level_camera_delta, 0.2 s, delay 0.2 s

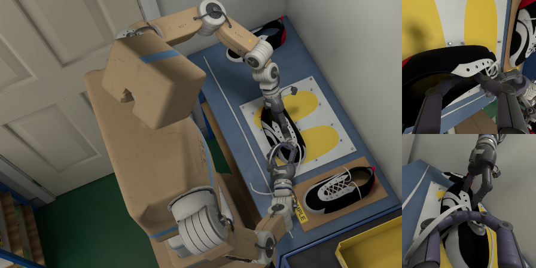R 87 1597 682, 5 5 100, 85 -52 -1, 0, tips 0 -7 131, 0 4 131. L 92 1601 742, 22 86 -46, 32 -51 -80, 20, tips 0 18 146, 0 -18 146. Base. Camera 1660, -11 90 41, 99 12 0

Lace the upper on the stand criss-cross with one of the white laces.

R500500500500500500500t500505496i500490494 L508511485481500488501i500500500 B500500500
